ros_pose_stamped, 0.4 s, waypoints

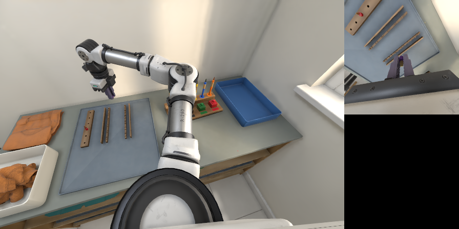R 753 260 1011, 2 0 -100, 95 -30 2, 11. Base. Camera 246 -6 1465, 62 -5 -78, -7 -100 0
pose: {position: {x: 0.7534, y: 0.2604, z: 1.0107}, orientation: {x: 0.806, y: 0.592, z: 0.008, w: 0.004}}
gripper: {position: 0.0112}
base: {forward: 0.0000, left: 0.0000, turn_left: 0.000}

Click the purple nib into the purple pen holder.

pose: {position: {x: 0.7832, y: 0.1101, z: 1.0483}, orientation: {x: 0.902, y: 0.431, z: 0.006, w: 0.004}}
gripper: {position: 0.0002}
